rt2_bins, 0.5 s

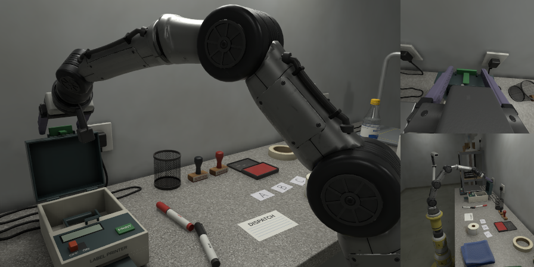R 660 179 224, 82 0 -58, 0 -100 0, 68. Camera -57 316 407, 77 -57 -28, -59 -81 2

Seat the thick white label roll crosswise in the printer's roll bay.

0 104 121 140 127 128 123 10
